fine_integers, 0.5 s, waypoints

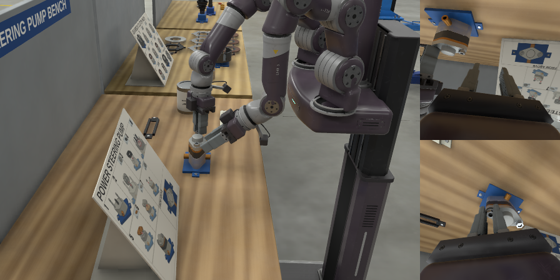R 445 74 106, 1 0 -100, -58 82 0, 17. L 413 247 148, 75 -13 -65, 17 99 0, 45. Base. Camera 394 1339 729, 1 -89 -46, -100 -3 2
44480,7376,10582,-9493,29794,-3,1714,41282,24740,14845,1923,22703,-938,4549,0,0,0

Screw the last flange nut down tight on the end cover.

44591,7261,10531,-11103,29340,95,3214,41333,24709,14839,1930,22710,-923,4549,3,3,-3
